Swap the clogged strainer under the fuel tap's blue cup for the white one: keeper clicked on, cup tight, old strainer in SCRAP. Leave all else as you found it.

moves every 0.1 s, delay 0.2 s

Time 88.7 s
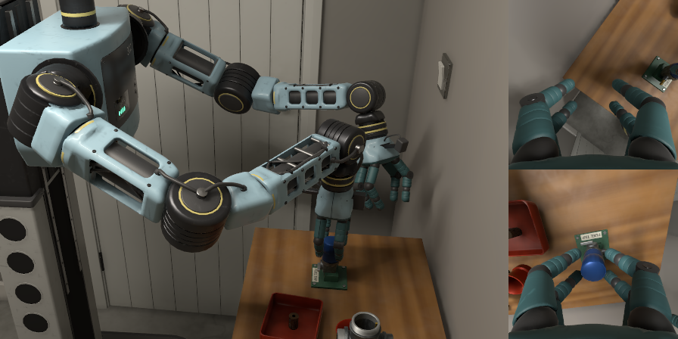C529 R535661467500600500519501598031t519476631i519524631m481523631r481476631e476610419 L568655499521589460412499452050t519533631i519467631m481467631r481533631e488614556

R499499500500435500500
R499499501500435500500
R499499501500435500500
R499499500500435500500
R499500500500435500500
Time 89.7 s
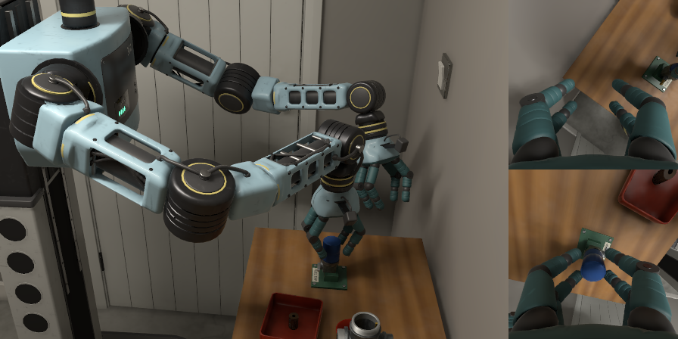C529 R535661467500600500404500473031t519476631i519524631m481523631r481476631e477603417 L568655499521589460412499452050t519533631i519467631m481467631r481533631e488614556

hold
hold
R499499501500501500500t500511501i500489500m500494500r500511500
R499499501500503500500
R499499500500506500500t499507500i500495500r500506500
R499500500500511500500t499504500i500495500m500494500r500505500
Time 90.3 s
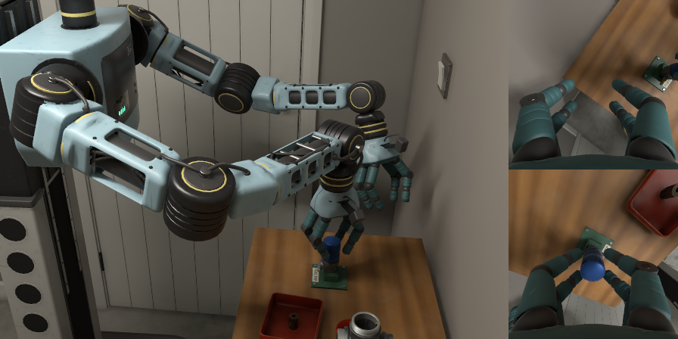C529 R535660467500600500407500464029t519478631i519522631m481522631r481477631e478603416 L568655499521589460412499452050t519533631i519467631m481467631r481533631e488614556

R499500500500517500500t500503499i500498499m500498499r500503499
R499500500500525500500t500506498i500493498m500494498r500508497
R499500500500540500500t500507497i500492497m500493497r500508497
R499500500500554500500i500492497m500493497r500509496
R498500500500562500500t500506498i500490497m500491497r500509497
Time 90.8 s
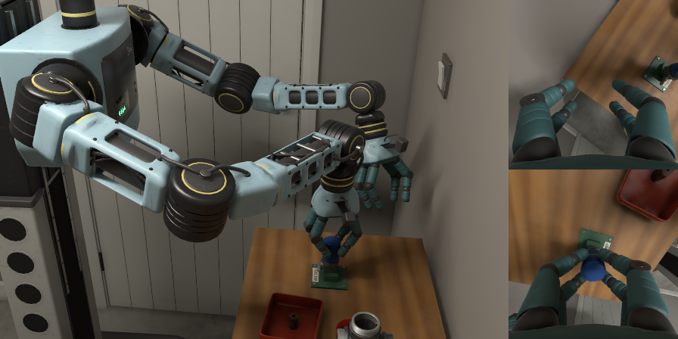C529 R535661467500600500401500490011t519487631i519514631m481516631r481486631e477603416 L568655499521589460412499452050t519533631i519467631m481467631r481533631e488614556

R498499500500564500500t500507498i500489496m500491497r500510496e500504503
R499500501499565500500t500508497i500488495m500490496r500512495
R499500500500565500500i500489495
R499500500500566500500t500506498i500490496r500511496
R499499500500566500500m500492497r500510496
